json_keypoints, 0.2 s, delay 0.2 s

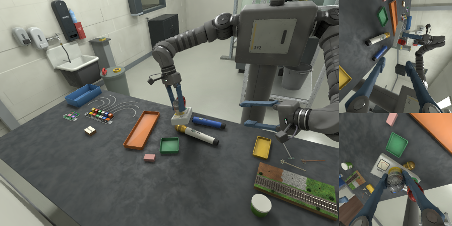R 521 -342 174, 19 26 -94, -49 -81 -33, 41. L 567 -42 233, -40 -84 -37, -21 -31 93, 62. Camera 1146 -48 661, -70 -39 -60, -41 91 -11
{"right": {"points": [497.4, -373.4, 287.6, 535.7, -317.0, 184.2, 505.7, -366.3, 164.2]}, "left": {"points": [615.4, 58.8, 277.6, 558.5, -54.3, 271.3, 575.4, -29.0, 195.3]}}

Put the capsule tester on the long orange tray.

{"right": {"points": [526.3, -472.7, 276.1, 554.1, -435.6, 162.4, 525.1, -477.4, 153.4]}, "left": {"points": [616.0, 66.9, 281.9, 558.6, -46.0, 275.9, 575.3, -20.8, 199.9]}}
